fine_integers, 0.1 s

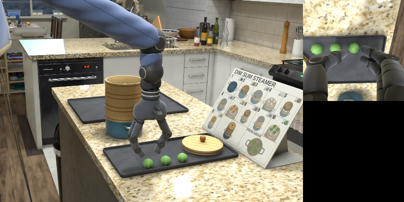R 713 -595 71, 0 -1 -100, -99 -14 0, 37, tips 0 -30 176, 15 29 178, -15 29 178. Base. Camera 502 -1705 583, 18 94 -29, 98 -18 3
71314,-59515,7105,23630,-20616,53,3671,0,-3036,17627,1517,2899,17779,-1517,2872,17778,0,0,0

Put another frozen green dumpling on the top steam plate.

71423,-59580,6603,23652,-20624,88,3706,0,-3025,17608,1517,2908,17772,-1517,2881,17772,1,11,1
